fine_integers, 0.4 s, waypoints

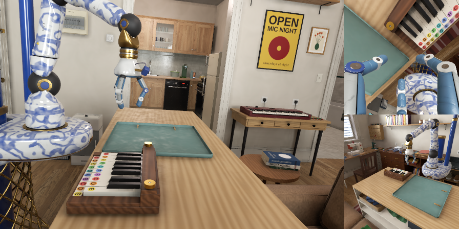R 384 -153 1068, 0 0 -100, -99 -17 0, 67, tips 0 -41 146, 36 21 147, -36 21 146. Base. Camera 431 -933 1209, 14 97 -22, 99 -13 8
38446,-15305,106751,24005,-20227,34,6655,0,-4112,14649,3582,2069,14669,-3583,2065,14643,0,0,0

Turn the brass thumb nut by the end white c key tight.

done
